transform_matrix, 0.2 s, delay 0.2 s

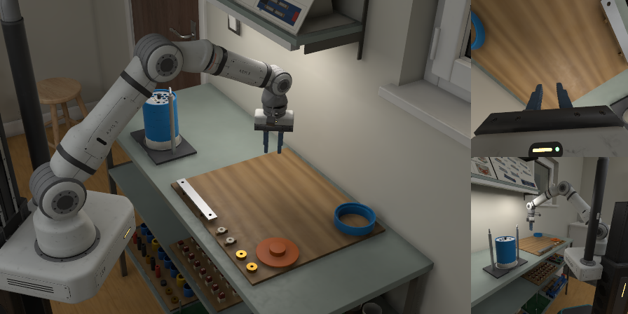R 505 448 158, 0 1 -100, -99 -17 0, 28. Base. Camera 764 -1030 1099, -20 81 -54, 97 25 0
matrix: 0.166 -0.986 -0.003 0.505 -0.986 -0.166 0.009 0.448 -0.010 0.002 -1.000 0.158; gripper: 0.028
base: 0.000 0.000 0.000

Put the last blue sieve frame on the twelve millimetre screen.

matrix: 0.165 -0.986 0.002 0.596 -0.986 -0.165 0.008 0.398 -0.008 -0.003 -1.000 0.131
